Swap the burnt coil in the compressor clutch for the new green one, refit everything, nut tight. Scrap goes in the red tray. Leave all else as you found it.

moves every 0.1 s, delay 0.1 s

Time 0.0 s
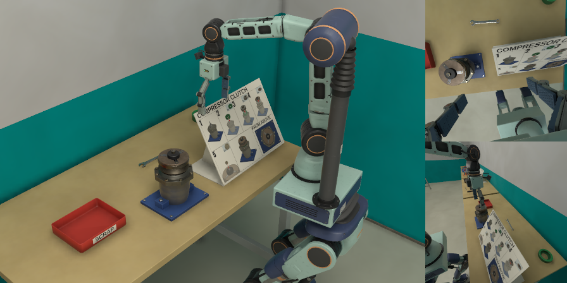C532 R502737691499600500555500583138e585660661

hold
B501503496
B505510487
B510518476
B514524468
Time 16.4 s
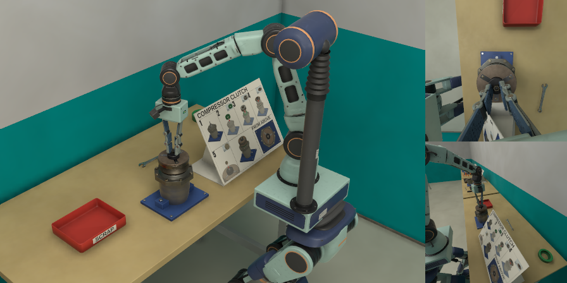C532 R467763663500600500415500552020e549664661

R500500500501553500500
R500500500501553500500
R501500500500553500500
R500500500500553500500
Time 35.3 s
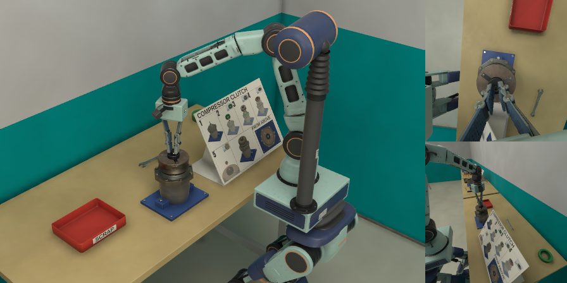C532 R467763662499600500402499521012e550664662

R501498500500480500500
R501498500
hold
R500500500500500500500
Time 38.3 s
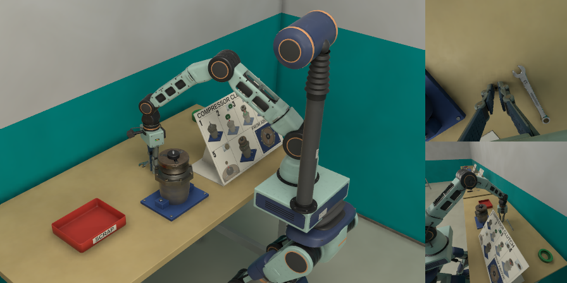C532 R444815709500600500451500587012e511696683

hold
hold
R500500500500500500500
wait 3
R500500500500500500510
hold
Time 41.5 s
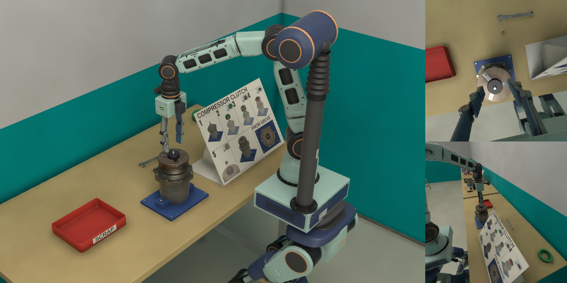C532 R467760664499600501563500578062e550664655

R501515498
R500506500
hold
hold
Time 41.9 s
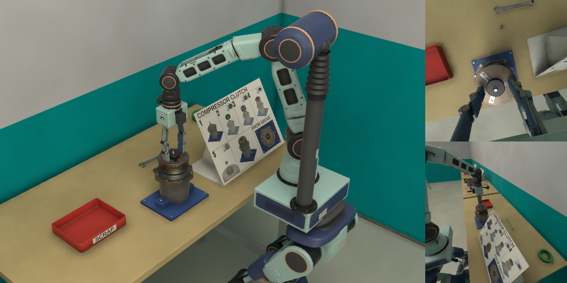C532 R467767663500600500566500575062e548665655

R501500500500500500470
hold
R500500500
hold
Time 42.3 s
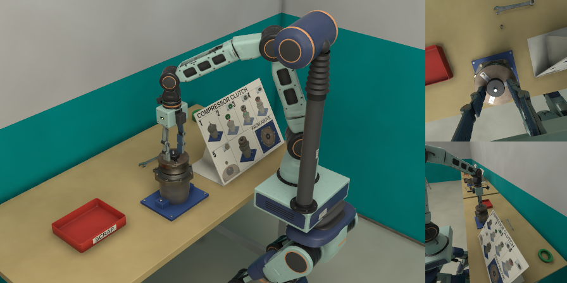C532 R467767663500600500566500575051e548665655

hold
hold
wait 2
R500494501
R500485501
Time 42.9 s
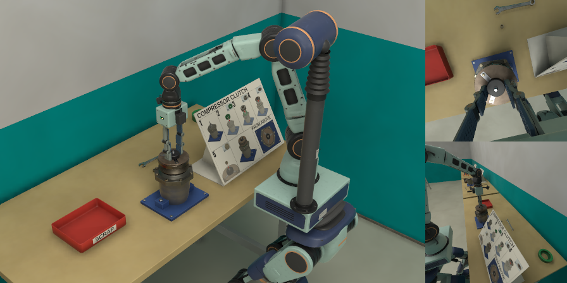C532 R467767662500600500566500575043e548665655

R498473501
R493467503
R477471510
R461481516
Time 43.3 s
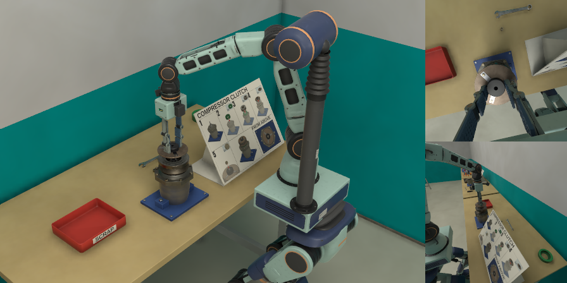C532 R466758663500600500566500575043e550664655

R451493518
R451500519
R453505519
R453511519
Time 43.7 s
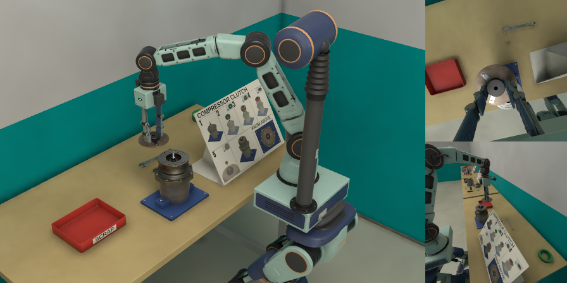C532 R447753671501600500566500575043e532672658

R457521516
R461530515
R468537512
R474542510
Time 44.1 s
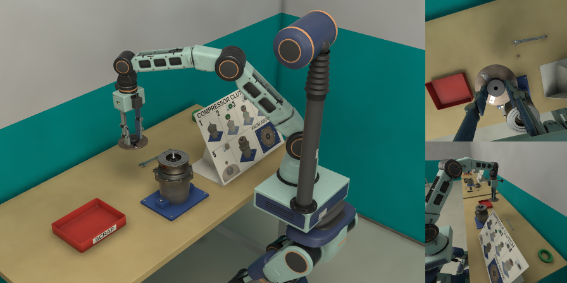C532 R428762678501600499566500575043e513686662

R481546507
R486549505
R491550503
R494550502
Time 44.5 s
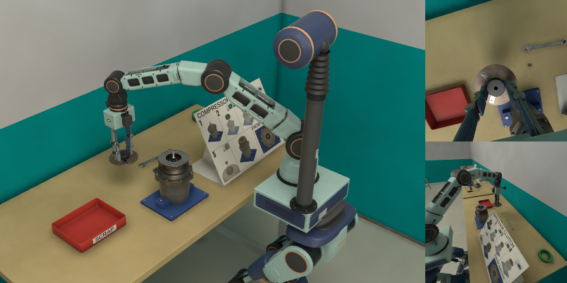C532 R419782682501600500566500575043e503699665

R497549501
R499546500
R501536500
R501524500
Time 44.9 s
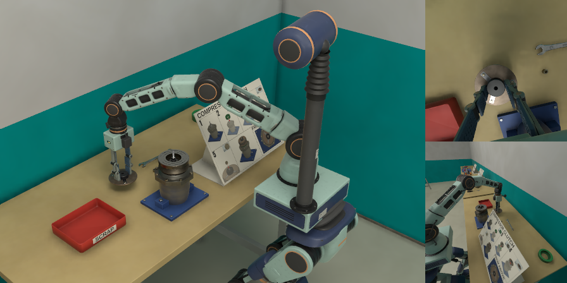C532 R417805683500600500566500575043e498707666

R501514499
R500508499
R500506499
hold
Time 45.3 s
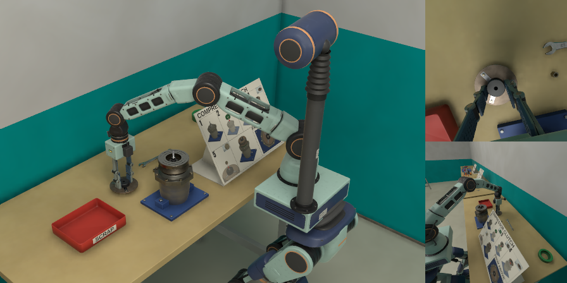C532 R417812683499600500566500575043e497710666

hold
R499500500500500500500
hold
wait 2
R500499500
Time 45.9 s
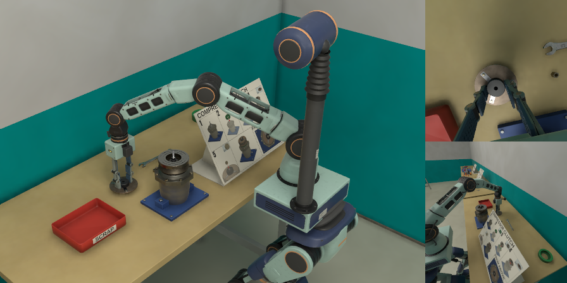C532 R417812683499600500566500575043e497710666

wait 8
R500500500500500500518
hold
hold
hold
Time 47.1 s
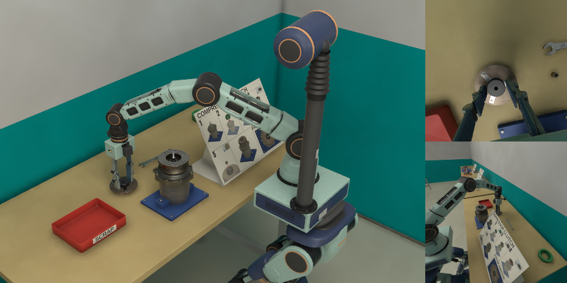C532 R417812683499600500566500575056e497709666

R501498500
R501491499
R501480499500500499540
R501465499500500499540
